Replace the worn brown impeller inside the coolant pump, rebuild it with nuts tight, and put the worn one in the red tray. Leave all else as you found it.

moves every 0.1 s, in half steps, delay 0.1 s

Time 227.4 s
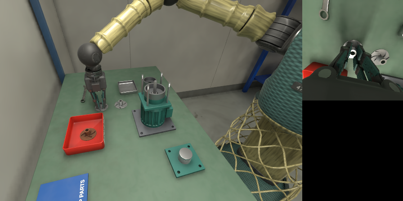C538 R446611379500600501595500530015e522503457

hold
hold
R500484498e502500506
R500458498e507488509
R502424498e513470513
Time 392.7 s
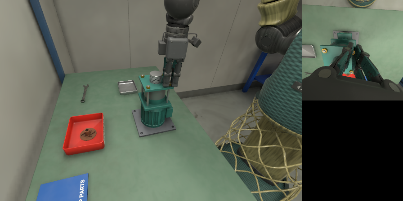C538 R520563355500600500485500401008e579420416

R502500500502616500500
R502500500502616500500e552484399
R502500500502616500500
R500500500502616500500
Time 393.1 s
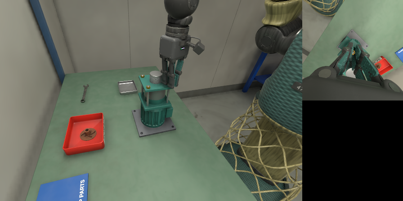C538 R520563355500600499414499448008e591416396

R500500500502616500500e549504395
R500500500504616500500
R500500500502616500500
R500500500502608500500e544520402
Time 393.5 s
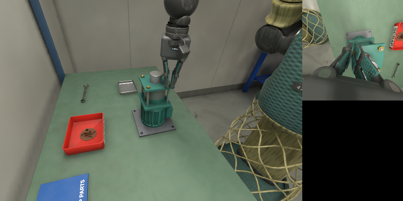C538 R520563355500600499405500532008e601418374

R500500500502568500500
R500500500502524500500
hold
hold
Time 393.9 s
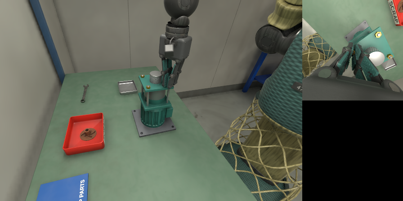C538 R520563355500600500420500559008e604420366

R500500500502498500510
R500500500500500500508
R500500500500500500500
hold
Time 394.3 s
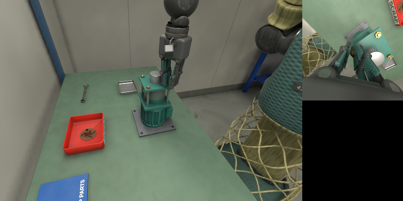C538 R520563355500600500419500559016e604420366

R502500500500474500500
R502500498500428500500
R500498500500394500500e460480594
R500498502500384500500
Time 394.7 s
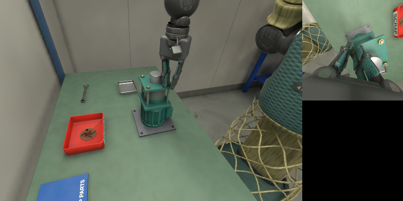C538 R520563354500600501402500517016e599418377

R500500500498382500500
R500500498498384500500
R500500500500384500500e448504601
R500500500500384500500
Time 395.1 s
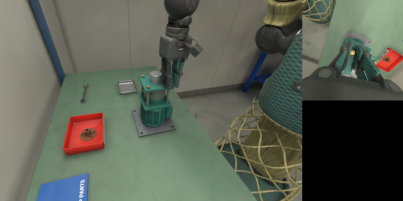C538 R520563355500600501424500435016e589417398

R500500500500384500500
R502498500500384500500e444522599
R502500500500384500500
R500500500500384498500
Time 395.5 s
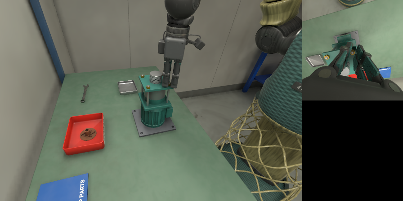C538 R520563355499600501500501400016e577421419

R500500500500384498500
R500500498498384500500e443550591
R502500500498384500500
R500500500500384500500e445560581
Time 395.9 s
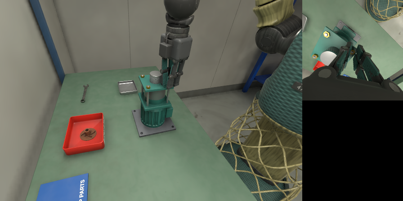C538 R520563354500600500577500436016e565432438

R500500498500384500500
R500500498500384500500
R502500500500384500500e455562558
R502500500500384500500
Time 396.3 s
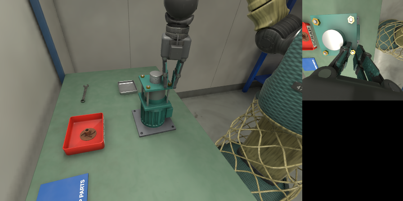C538 R521563354500600501598500518016e555445452

R500502500500386500500
R500502500500388498500e467558539
R502500498500388498500
R500500500498388500500
